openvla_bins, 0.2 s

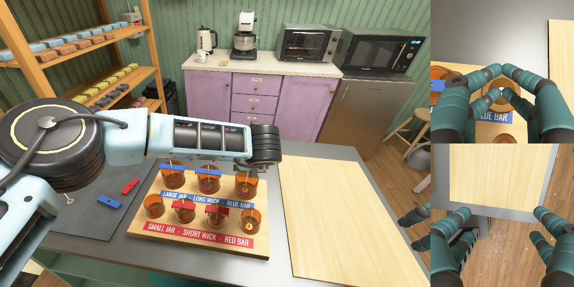R 370 145 320, 0 64 77, 100 0 0, 76, tips 19 -46 131, 19 46 131, -19 46 131, -19 -47 131. L 99 60 582, 5 25 97, 100 5 -6, 0, tips 19 6 130, 19 -7 130, -19 -9 131, -19 7 131. Base. Camera 546, 0 -78 -62

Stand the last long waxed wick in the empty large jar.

128 128 128 128 128 128 175 128 128 128 128 128 128 128 128 128 128 128 128 129 132 131 128 128 128 0 128 128 128 128 128 128 128 128 128 128 128 128 128 128 128
